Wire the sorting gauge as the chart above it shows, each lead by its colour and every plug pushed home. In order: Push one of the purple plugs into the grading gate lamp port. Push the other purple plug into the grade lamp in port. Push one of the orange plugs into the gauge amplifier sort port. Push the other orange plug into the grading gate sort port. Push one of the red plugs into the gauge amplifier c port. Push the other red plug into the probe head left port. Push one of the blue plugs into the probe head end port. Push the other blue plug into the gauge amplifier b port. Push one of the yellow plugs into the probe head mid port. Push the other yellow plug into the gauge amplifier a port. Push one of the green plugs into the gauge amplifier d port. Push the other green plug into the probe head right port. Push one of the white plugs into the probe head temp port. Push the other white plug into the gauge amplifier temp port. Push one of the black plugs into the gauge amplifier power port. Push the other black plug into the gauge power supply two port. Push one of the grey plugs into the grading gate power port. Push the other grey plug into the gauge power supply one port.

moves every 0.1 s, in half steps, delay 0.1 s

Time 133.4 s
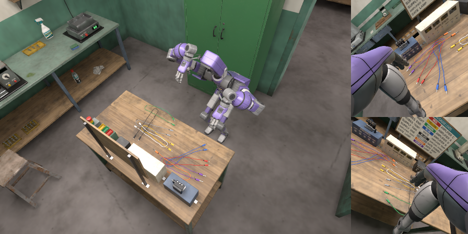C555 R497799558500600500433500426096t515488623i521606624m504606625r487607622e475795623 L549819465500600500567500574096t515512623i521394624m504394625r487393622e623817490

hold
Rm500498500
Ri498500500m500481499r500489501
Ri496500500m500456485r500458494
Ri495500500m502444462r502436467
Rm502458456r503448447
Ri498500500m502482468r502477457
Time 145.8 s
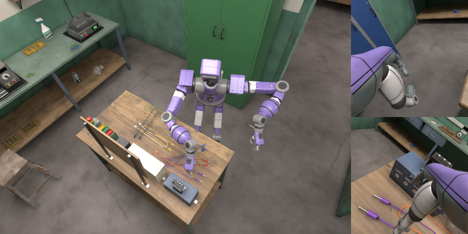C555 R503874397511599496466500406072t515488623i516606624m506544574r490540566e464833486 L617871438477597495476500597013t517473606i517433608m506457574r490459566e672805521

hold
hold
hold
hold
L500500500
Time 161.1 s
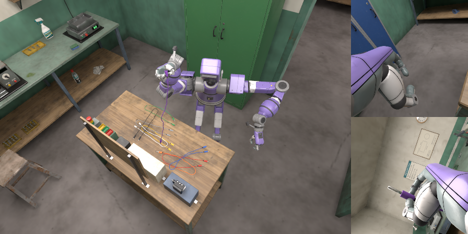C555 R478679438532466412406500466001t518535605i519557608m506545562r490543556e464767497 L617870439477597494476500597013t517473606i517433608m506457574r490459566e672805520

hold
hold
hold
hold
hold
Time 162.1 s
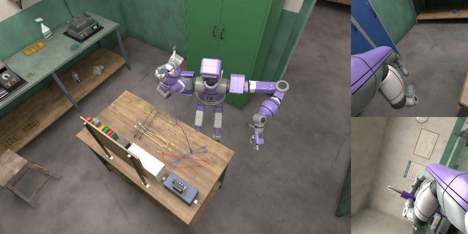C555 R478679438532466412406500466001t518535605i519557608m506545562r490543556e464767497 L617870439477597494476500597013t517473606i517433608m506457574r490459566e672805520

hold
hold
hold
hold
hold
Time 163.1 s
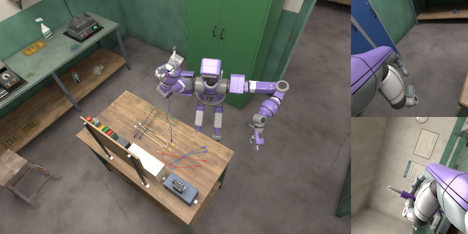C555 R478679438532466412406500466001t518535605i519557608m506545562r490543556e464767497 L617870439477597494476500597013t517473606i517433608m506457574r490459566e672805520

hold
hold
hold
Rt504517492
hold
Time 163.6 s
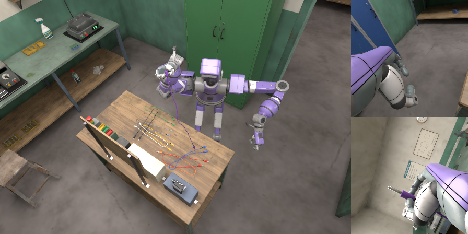C555 R478679438532466412406500466001t518535605i519557608m506545562r490543556e464767497 L617870439477597494476500597013t517473606i517433608m506457574r490459566e672805520

hold
hold
hold
hold
hold
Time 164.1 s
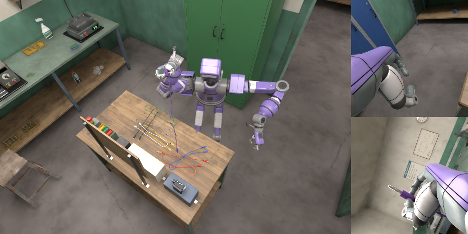C555 R478679438532466412406500466002t519534606i519556607m506545562r490543556e464767497 L617870439477597494476500597013t517473606i517433608m506457574r490459566e672805520

hold
hold
hold
hold
hold
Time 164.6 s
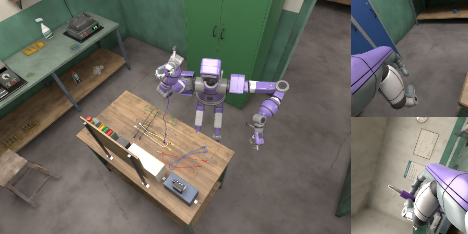C555 R478679438532466412406500466002t519534606i519556607m506545562r490543556e464767497 L617870439477597494476500597013t517473606i517433608m506457574r490459566e672805520

hold
Rt503519490
hold
hold
hold
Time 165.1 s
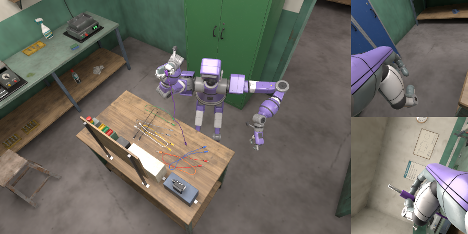C555 R478679438532466412406500466002t519534606i519556607m506545562r490543556e464767497 L617870439477597494476500597013t517473606i517433608m506457574r490459566e672805520

hold
hold
hold
hold
hold
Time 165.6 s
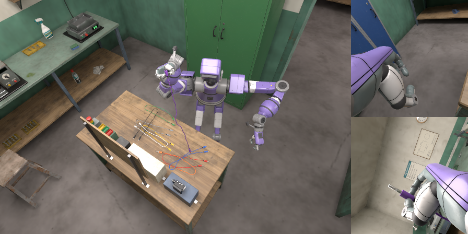C555 R478679438532466412406500466002t519534606i519556607m506545562r490543556e464767497 L617870439477597494476500597013t517473606i517433608m506457574r490459566e672805520

hold
hold
hold
hold
hold
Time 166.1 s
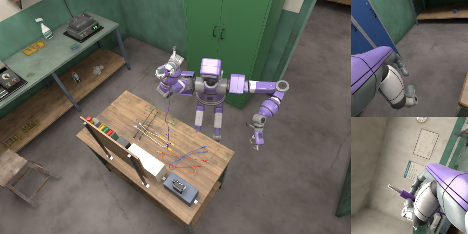C555 R478679438532466412406500466002t519534606i519556607m506545562r490543556e464767497 L617870439477597494476500597013t517473606i517433608m506457574r490459566e672805520

hold
hold
hold
hold
hold
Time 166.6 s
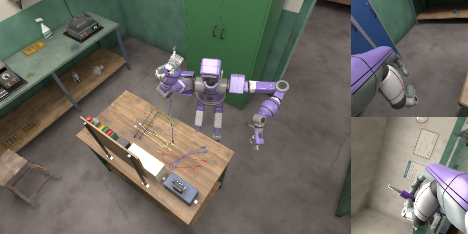C555 R478679438532466412406500466002t519534606i519556607m506545562r490543556e464767497 L617870439477597494476500597013t517473606i517433608m506457574r490459566e672805520

hold
hold
hold
hold
hold
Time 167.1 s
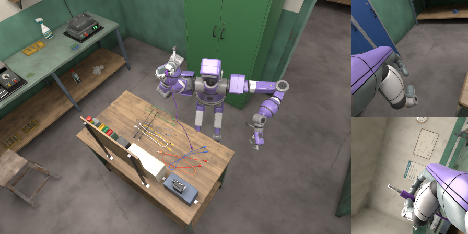C555 R478679438532466412406500466002t519534606i519556607m506545562r490543556e464767497 L617870439477597494476500597013t517473606i517433608m506457574r490459566e672805520

hold
hold
hold
Rt502519489i504483487
hold
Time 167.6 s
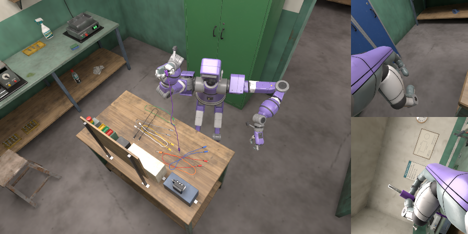C555 R478679438532466412406500466002t519534606i519556607m506545562r490543556e464767497 L617870439477597494476500597013t517473606i517433608m506457574r490459566e672805520

hold
hold
hold
hold
hold
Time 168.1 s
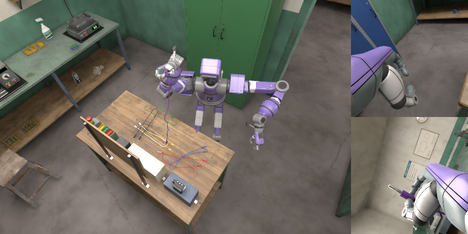C555 R478679438532466412406500466002t519534606i519556607m506545562r490543556e464767497 L617870439477597494476500597013t517473606i517433608m506457574r490459566e672805520

hold
hold
hold
hold
hold
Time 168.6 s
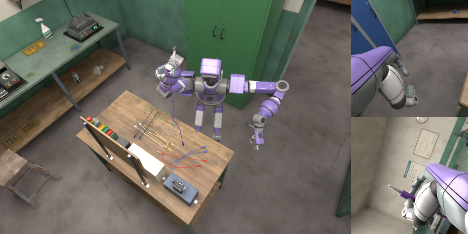C555 R478679438532466412406500466002t519534606i519556607m506545562r490543556e464767497 L617870439477597494476500597013t517473606i517433608m506457574r490459566e672805520

hold
hold
hold
hold
hold
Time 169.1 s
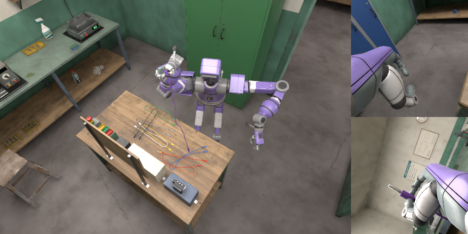C555 R478679438532466412406500466002t519534606i519556607m506545562r490543556e464767497 L617870439477597494476500597013t517473606i517433608m506457574r490459566e672805520

hold
hold
hold
hold
hold
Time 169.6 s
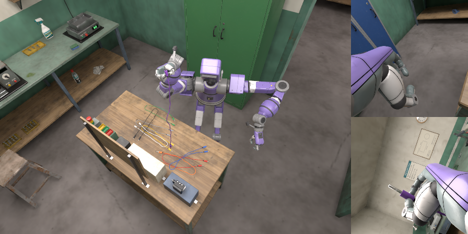C555 R478679438532466412406500466002t519534606i519556607m506545562r490543556e464767497 L617870439477597494476500597013t517473606i517433608m506457574r490459566e672805520

hold
hold
hold
hold
hold
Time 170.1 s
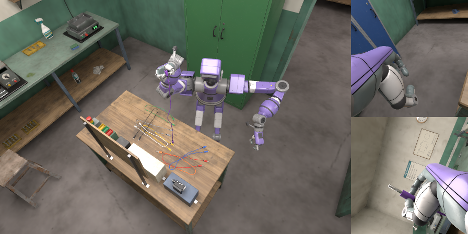C555 R478679438532466412406500466002t519534606i519556607m506545562r490543556e464767497 L617870439477597494476500597013t517473606i517433608m506457574r490459566e672805520

hold
hold
hold
hold
hold
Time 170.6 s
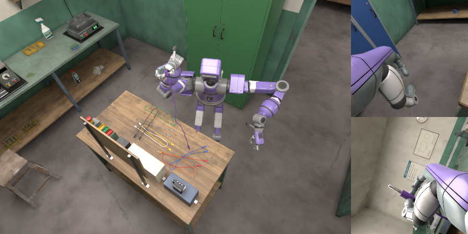C555 R478679438532466412406500466002t519534606i519556607m506545562r490543556e464767497 L617870439477597494476500597013t517473606i517433608m506457574r490459566e672805520

hold
hold
hold
hold
hold
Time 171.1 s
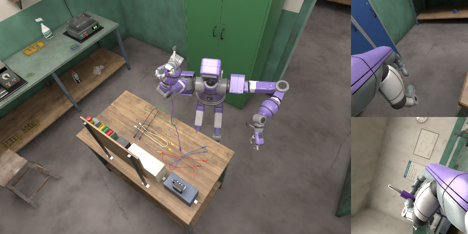C555 R478679438532466412406500466002t519534606i519556607m506545562r490543556e464767497 L617870439477597494476500597013t517473606i517433608m506457574r490459566e672805520

hold
Rt501519489i504483489
B500499499
B500496497
B500492494
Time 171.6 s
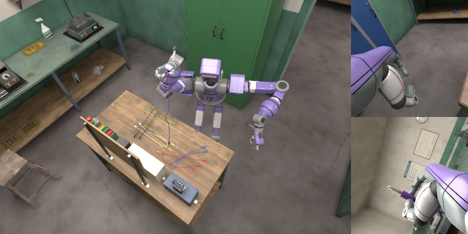C555 R478679438531466412406500467002t517534606i519556607m506545562r490543556e464767497 L617870439477597494476500597013t517473606i517433608m506457574r490459566e672805520

B500488491
B500484488
B500480485
B499477483
B499475481
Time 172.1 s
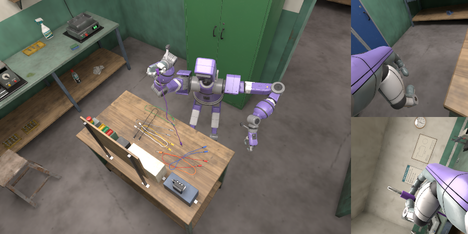C555 R465679443528466410404500471001t517534606i519556607m506545562r490543556e455767502 L604870438477597495480500598013t517473606i517433608m506457574r490459566e663805517

B499472479
B499469476
B499467474
B500466474
B499463472
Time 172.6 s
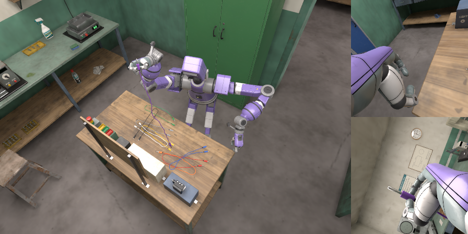C555 R439679455520466408402500479001t517534606i519556607m506545562r490543556e436767514 L578870438477597497489500599013t517473606i517433608m506457574r490459566e645805512

B499462471
B499461470
B499461470
B499461470
B499461470
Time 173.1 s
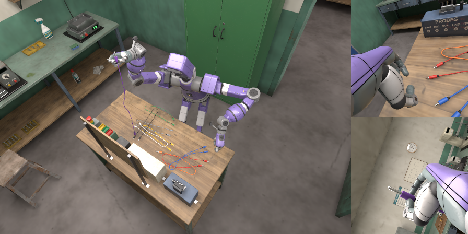C555 R409679472510466407401500490001t517534606i519556607m506545562r490543556e411767531 L544870440476597500500500600013t517473606i517433608m506457574r490459566e619805507

B499462471
B499462472
B499463472
B499465473
B499467475
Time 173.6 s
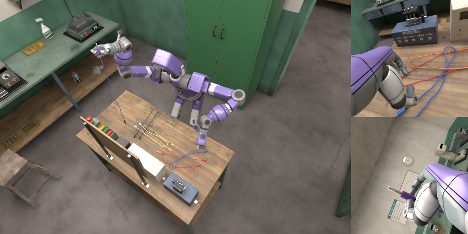C555 R380679493500466406400500500001t517534606i519556607m506545562r490543556e389767551 L511870447477597503510500599013t517473606i517433608m506457574r490459566e593805505

B499468476
B499471478
B499474480
B499478483
B500481485
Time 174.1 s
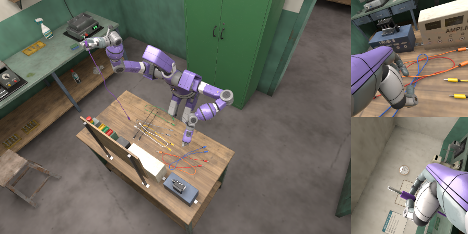C555 R360679511492466406400500509001t517534606i519556607m506545562r490543556e374767569 L487870454477597504518500598013t517473606i517433608m506457574r490459566e572805505

B500484488
B500488491
B500491493
B500495496
Rt504519489
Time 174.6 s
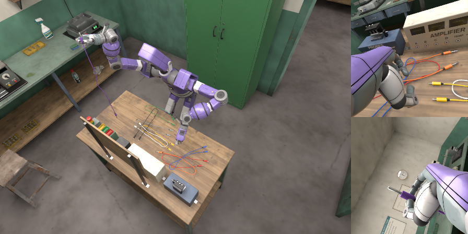C555 R352679520488466407401500512001t517534606i519556607m506545562r490543556e366767578 L476870458477597505522500598013t517473606i517433608m506457574r490459566e562805506

hold
hold
hold
hold
hold
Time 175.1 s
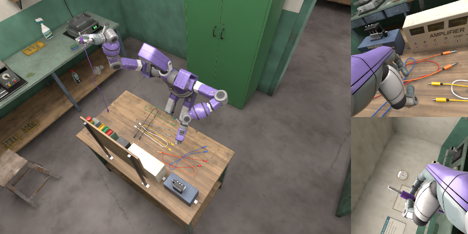C555 R352679520488466407401500513001t518534606i519556607m506545562r490543556e366767579 L476870458477597505522500598013t517473606i517433608m506457574r490459566e562805506

hold
hold
hold
hold
hold
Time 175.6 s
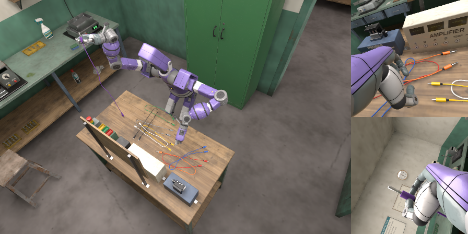C555 R352679520488466407401500513001t518534606i519556607m506545562r490543556e366767579 L476870458477597505522500598013t517473606i517433608m506457574r490459566e562805506

hold
hold
hold
hold
hold
